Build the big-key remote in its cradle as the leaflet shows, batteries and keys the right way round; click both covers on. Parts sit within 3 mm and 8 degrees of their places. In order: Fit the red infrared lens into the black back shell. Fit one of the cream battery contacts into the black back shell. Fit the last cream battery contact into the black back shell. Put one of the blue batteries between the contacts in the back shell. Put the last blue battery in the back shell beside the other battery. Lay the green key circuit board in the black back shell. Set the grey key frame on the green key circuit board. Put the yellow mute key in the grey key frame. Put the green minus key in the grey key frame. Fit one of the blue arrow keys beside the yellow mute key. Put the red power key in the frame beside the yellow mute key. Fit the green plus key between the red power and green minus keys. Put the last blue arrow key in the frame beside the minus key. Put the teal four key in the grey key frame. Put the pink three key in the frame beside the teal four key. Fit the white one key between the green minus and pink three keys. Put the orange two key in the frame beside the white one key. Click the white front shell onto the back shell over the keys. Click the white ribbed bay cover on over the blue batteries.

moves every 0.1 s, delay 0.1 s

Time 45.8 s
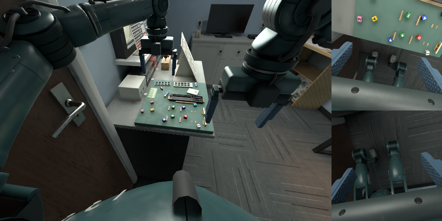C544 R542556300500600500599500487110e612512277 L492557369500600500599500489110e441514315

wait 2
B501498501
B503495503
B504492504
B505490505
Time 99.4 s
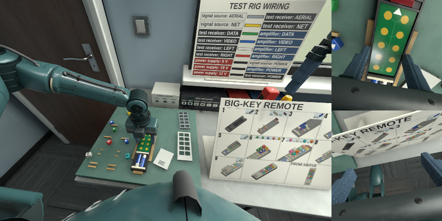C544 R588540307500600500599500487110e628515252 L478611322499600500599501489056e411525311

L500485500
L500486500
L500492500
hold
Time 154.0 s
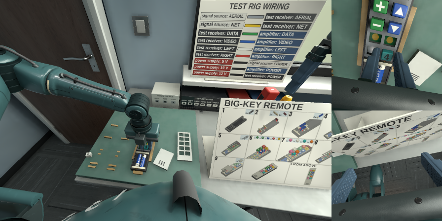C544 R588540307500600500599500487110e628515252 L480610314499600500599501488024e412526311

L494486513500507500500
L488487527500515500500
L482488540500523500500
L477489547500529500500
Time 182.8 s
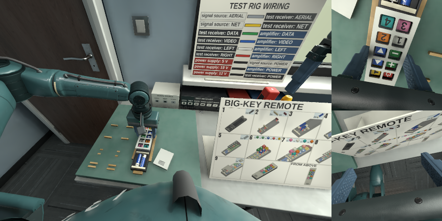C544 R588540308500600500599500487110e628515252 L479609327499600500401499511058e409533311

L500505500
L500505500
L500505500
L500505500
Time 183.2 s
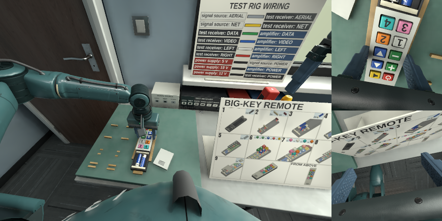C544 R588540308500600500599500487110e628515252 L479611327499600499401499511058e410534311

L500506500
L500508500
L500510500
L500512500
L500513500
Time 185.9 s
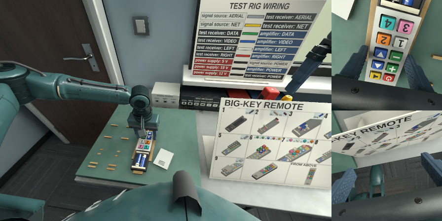C544 R588540307500600500599500487110e628515252 L479612327499600500401499512064e410535311

L499499500
L499493500
L501486498500501500503
L507483491500504500500
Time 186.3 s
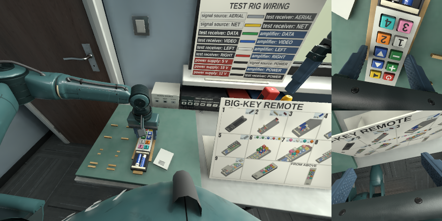C544 R588540307500600500599500487110e628515252 L479610327499600500401499512064e409535311

L515484484500507500500
L523489476500510500500
L527494471500512500500
L529500469499513500500e528497510
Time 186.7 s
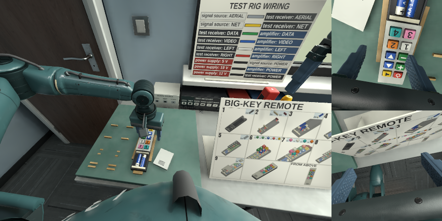C544 R588540307500600500599500487110e628515252 L485604321499600500402499521067e413532312

L528505469499512500500
L522508475500510500500
L515510483500507500500
L508508492
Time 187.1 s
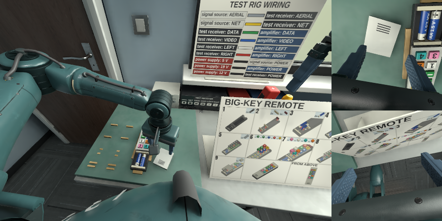C544 R588539308500600500599500487110e628515252 L497605308499600500408499538067e425531316

hold
hold
hold
L501502503500501500500
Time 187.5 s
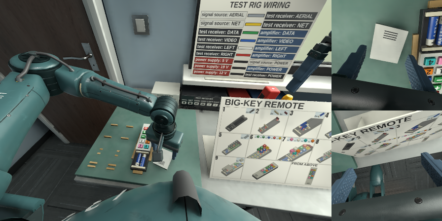C544 R588539308500600500599500487110e628515252 L499607306499600500409499541067e428532317

L501504505
L501508504
L500512502
L500514500
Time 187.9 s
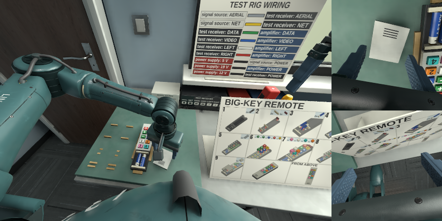C544 R588539308500600500599500487110e628515252 L499609308499600500409499542067e428534317

L500514500
L500510500
L500506500
hold
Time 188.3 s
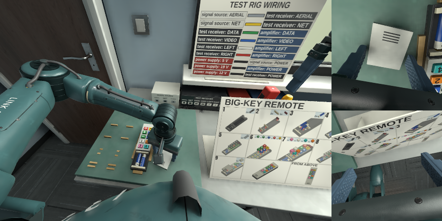C544 R588539308500600500599500487110e628515252 L499614308499600500409499542067e429537317

hold
L500500500501500500482
hold
hold
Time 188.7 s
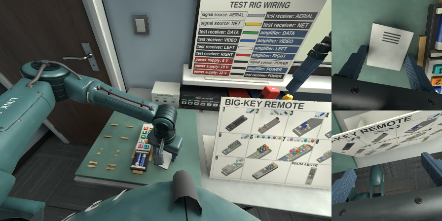C544 R588539308500600500599500487110e628515252 L499615308499600501409499542060e429537318

hold
L500499500
L500492500
L500484500
L500480500
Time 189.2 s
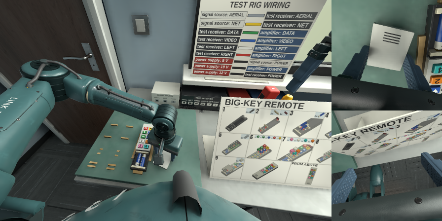C544 R588539307500600500599500487110e628515252 L499613308499600501409499542057e429536317

L498479500500499500500
L487481498499495500500e485487496
L474485497499490500500e472487492
L461493495500485500500
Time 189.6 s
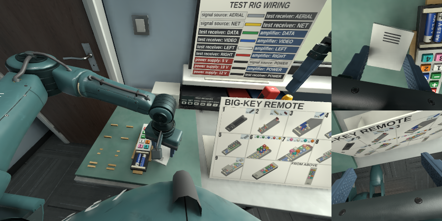C544 R588540307500600500599500487110e628515252 L497605307499600500408499538057e425532316

L454500494500483500500
L461506495500486501500
L474510497500490501500
L487507499500494501500
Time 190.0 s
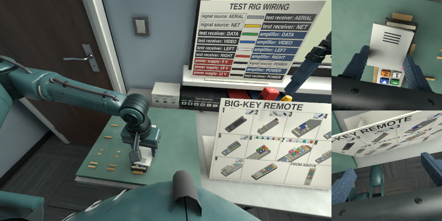C544 R588540307500600500599500487110e628516252 L478606305499600500401499515057e405532308

L496503499
hold
L500500500
hold
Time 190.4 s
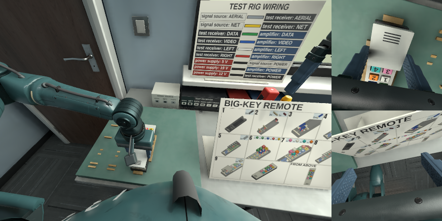C544 R588540307500600500599500487110e628516252 L476607305498600500401498512057e404533308

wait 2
L501501501
L501503500
L501505500500500501500
L500505500
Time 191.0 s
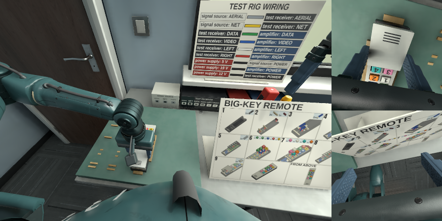C544 R588540307500600500599500487110e628516252 L476608305498600500401498512057e405533308

L500505500
L500505499
L500505499
L500505500
